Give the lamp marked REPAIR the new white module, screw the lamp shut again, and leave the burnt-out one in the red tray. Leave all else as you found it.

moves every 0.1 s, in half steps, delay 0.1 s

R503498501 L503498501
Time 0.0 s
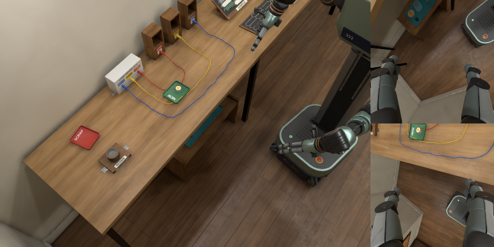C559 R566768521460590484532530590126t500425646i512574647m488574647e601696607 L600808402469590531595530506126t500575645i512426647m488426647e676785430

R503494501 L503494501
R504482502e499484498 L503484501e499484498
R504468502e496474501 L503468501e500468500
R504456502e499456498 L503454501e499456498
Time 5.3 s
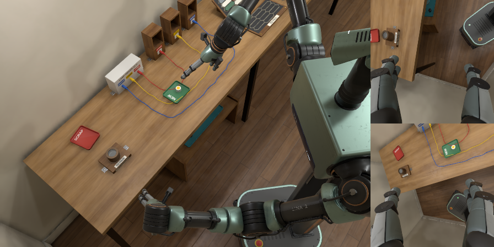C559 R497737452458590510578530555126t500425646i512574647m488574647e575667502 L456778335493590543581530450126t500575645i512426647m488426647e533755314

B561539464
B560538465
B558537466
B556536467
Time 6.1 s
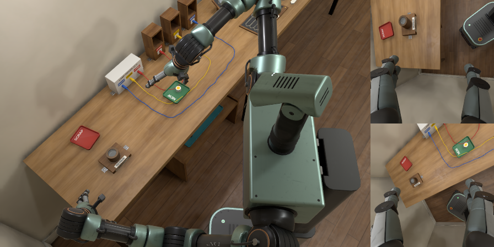C559 R467738440461590518588530538126t500425646i512574647m488574647e554667474 L403778334502590543569530434126t500575645i512426647m488426647e475755298

B545529474
B542528475
B539526476
B537524478
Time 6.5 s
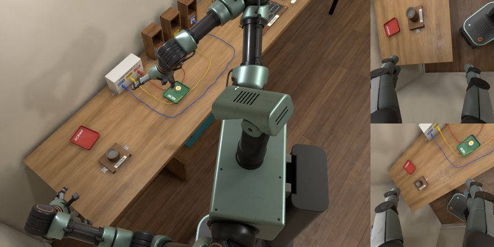C559 R455738437462590521590530531126t500425646i512574647m488574647e544667464 L383779337505590543564530429126t500575645i512426647m488426647e452755295

B534522480
B530520482
B526517484
B524516486
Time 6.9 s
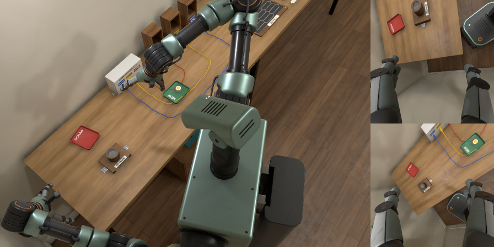C559 R446738436464590523592530526126t500425646i512574647m488574647e537667458 L369779339508590543560530426126t500575645i512426647m488426647e436755294

B520513488
B516511490
B512508493
B508506495
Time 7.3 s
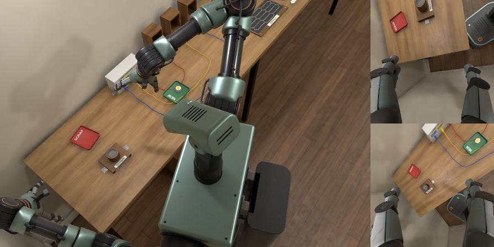C559 R441738435464590524592530523126t500425646i512574647m488574647e532667455 L361779341509590542558530424126t500575645i512426647m488426647e427755294

B505503497
hold
hold
hold
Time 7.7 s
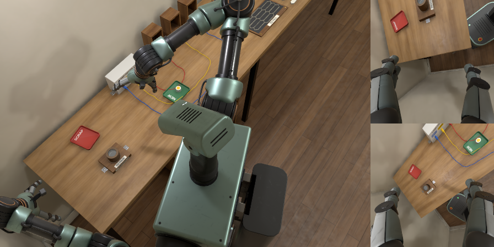C559 R441738435464590525593530523126t500425646i512574647m488574647e532667454 L360778342509590542558530424126t500575645i512426647m488426647e425755294

hold
hold
hold
R502498496
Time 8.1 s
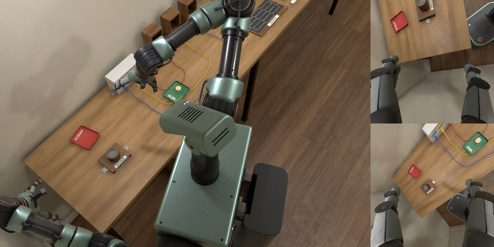C559 R441738435464590525593530523126t500425646i512574647m488574647e532666454 L360778342509590542558530424126t500575645i512426647m488426647e425755294

R502502492496500501500
R497512481488498503500
R489522469479498504500
R483532456470498505500
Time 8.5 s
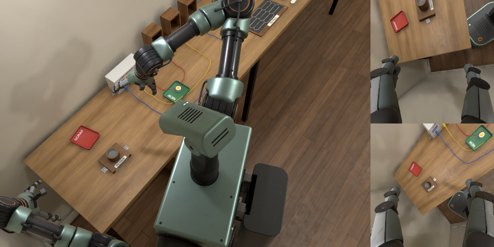C559 R439741432463591516592534521126t500425646i512574647m488574647e531670456 L360778342509590542558530424126t500575645i512426647m488426647e425755294

R478536440459498507500
R474538426449500509500
R472536420441504512500
R470532417435508514500
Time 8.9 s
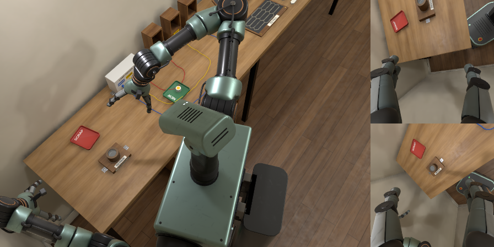C559 R433749417457589485589544506126t500425646i512574647m488574647e528681461 L360778342509590542558530424126t500575645i512426647m488426647e425755294

R467524419429514515500e493568514
R463514429426520515500e497562509 Le498498501
R460506442426526515500e509584506
R458504461424534516500e519602500
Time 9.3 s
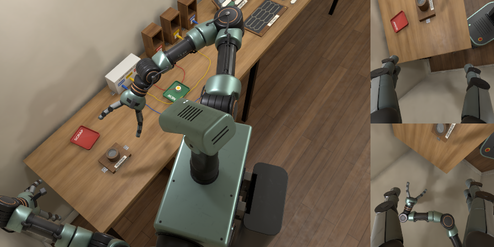C559 R424752401444565449582547469126t500425646i512574647m488574647e528698463 L360779342509590542558530424126t500575645i512426647m488426647e425756294

R459502488426544515500e524598494
R467508515429550512500e533594485
R473518539430556510500e541592476
R483530559439558506500
